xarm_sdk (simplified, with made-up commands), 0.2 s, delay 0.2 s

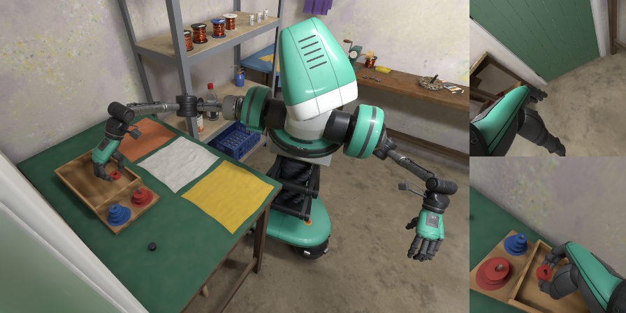R 578 -568 887, 0 -1 -100, 95 -31 1, 25, tips 14 26 124, 24 67 126, 6 65 125, -10 42 56, -22 42 51. L 311 459 685, 0 0 -100, -100 0 0, 96, tips 15 12 123, 21 -106 124, 4 -106 125, -13 -107 122, -28 -104 102. Base. Camera 930 43 1488, -67 -29 -68, -39 92 -1
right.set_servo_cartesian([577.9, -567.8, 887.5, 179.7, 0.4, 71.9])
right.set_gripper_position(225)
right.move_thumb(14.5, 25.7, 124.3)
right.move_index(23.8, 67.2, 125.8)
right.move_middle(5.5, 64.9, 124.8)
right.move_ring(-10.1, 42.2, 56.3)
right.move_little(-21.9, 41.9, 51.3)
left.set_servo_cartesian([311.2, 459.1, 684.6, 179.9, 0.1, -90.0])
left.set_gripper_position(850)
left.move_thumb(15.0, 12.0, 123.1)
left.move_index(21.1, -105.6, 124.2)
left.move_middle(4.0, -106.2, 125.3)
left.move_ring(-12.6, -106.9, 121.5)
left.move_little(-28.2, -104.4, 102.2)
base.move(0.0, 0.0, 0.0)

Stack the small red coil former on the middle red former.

right.set_servo_cartesian([580.1, -497.1, 887.1, 179.7, 0.2, 82.7])
right.set_gripper_position(96)
right.move_thumb(16.9, 48.7, 117.5)
right.move_index(21.8, 54.2, 122.7)
right.move_middle(5.5, 55.9, 121.4)
right.move_ring(-10.5, 41.6, 56.9)
right.move_little(-21.5, 41.9, 51.2)
left.set_servo_cartesian([311.4, 459.2, 684.4, 179.9, 0.1, -90.0])
